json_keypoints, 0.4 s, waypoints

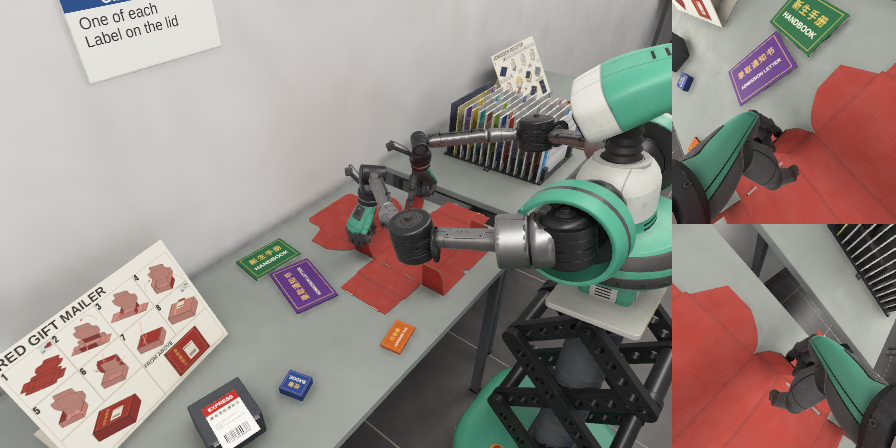R 602 -102 72, -9 42 -90, 16 -89 -43, 27, tips 15 18 124, 15 77 125, 6 43 74, -10 40 66, -21 40 59. L 601 142 72, -7 -41 -91, -15 -90 41, 26, tips 15 -19 124, 15 -76 125, 6 -44 75, -10 -40 67, -21 -39 60. Base. Camera -134 970 930, 58 -56 -59, -72 -69 -6
{"right": {"points": [612.3, -152.4, 180.9, 597.9, -81.3, 82.5, 605.4, -123.1, 62.4], "thumb": [15.3, 18.2, 124.4], "index": [15.0, 76.8, 124.9], "middle": [6.2, 43.5, 74.2], "ring": [-9.9, 40.4, 65.8], "little": [-21.0, 39.5, 59.5]}, "left": {"points": [608.8, 190.5, 181.0, 597.2, 120.9, 81.2, 604.2, 162.3, 62.2], "thumb": [15.4, -18.8, 124.1], "index": [15.2, -76.1, 125.1], "middle": [6.0, -43.5, 74.7], "ring": [-9.8, -40.3, 66.6], "little": [-21.2, -39.3, 59.6]}, "base": [0.0, 0.0, 0.000]}

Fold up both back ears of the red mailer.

{"right": {"points": [612.6, -107.6, 164.7, 597.0, -33.1, 69.2, 604.1, -73.1, 47.9], "index": [14.9, 73.7, 125.1], "middle": [6.1, 43.5, 74.3], "ring": [-10.0, 40.5, 65.2], "little": [-21.5, 39.6, 59.1]}, "left": {"points": [609.7, 144.7, 165.0, 597.8, 71.2, 68.2, 604.6, 110.8, 47.8], "thumb": [15.4, -18.7, 124.2], "index": [14.2, -74.0, 126.1], "middle": [6.5, -43.6, 74.6], "ring": [-10.3, -40.3, 66.4], "little": [-20.5, -38.8, 59.6]}}
